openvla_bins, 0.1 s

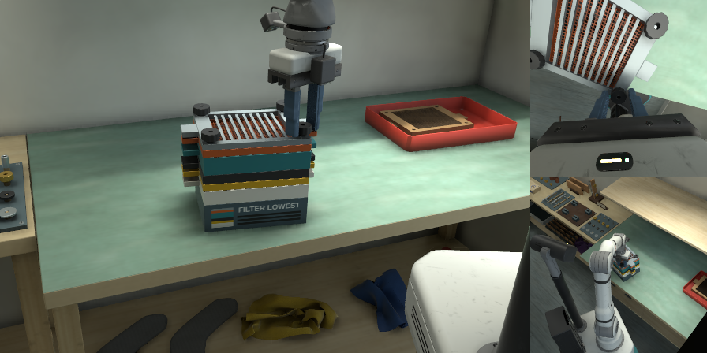R 58 -80 900, -2 90 44, 73 -28 62, 35. Camera 1302, 3 -89 -45

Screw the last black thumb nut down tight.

128 128 128 128 128 128 43
